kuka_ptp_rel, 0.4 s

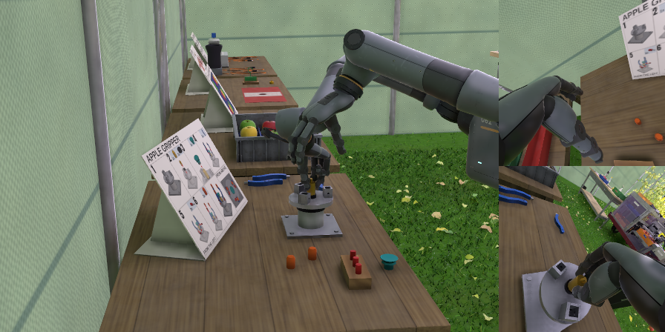R joints 105 74 -109 104 120 -106 -162, 474 -331 982, -1 -2 -100, -90 -43 2, 15, tips 17 31 123, 25 64 125, 6 61 124, -13 40 64. L joints 101 37 -64 74 -109 87 -123, 609 -54 1156, 0 0 -100, -100 0 0, 96, tips 17 13 122, 29 -106 123, 6 -107 125, -18 -107 121. Torso joints 624. Base. Camera 1218 1041 1510, -36 -88 -29, -92 39 -2

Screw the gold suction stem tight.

R: PTP_REL {A1 -1.29, A2 0.72, A3 -0.12, A4 -9.40, A5 13.91, A6 3.10, A7 19.61}
R: GRIP(0.5)
R: SET_thumb({thumb_x 0.2, thumb_y 2.1, thumb_z -0.9})
R: SET_index({index_x 0.0, index_y -1.3, index_z -0.3})
R: SET_middle({middle_x 0.0, middle_y -1.4, middle_z 0.0})
R: SET_ring({ring_x -0.1, ring_y 0.1, ring_z -4.4})
L: PTP_REL {A1 -0.14, A2 0.10, A3 -0.05, A4 0.25, A5 -0.06, A6 -0.09, A7 0.14}
SET_torso({t1 1.5})
